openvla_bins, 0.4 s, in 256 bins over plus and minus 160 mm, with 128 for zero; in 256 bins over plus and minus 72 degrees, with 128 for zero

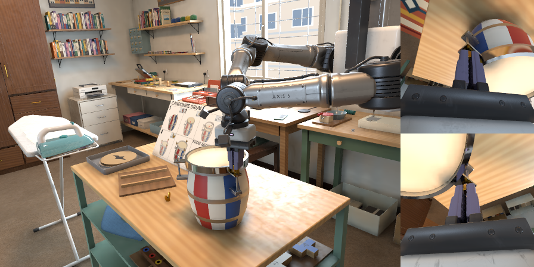R 116 17 987, 7 96 28, -29 -25 92, 4. L 96 78 793, 7 96 28, -85 -9 51, 3. Base. Camera 536, -7 -96 -29

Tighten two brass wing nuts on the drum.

128 128 128 130 152 135 123 128 128 128 130 151 135 121 128 128 128
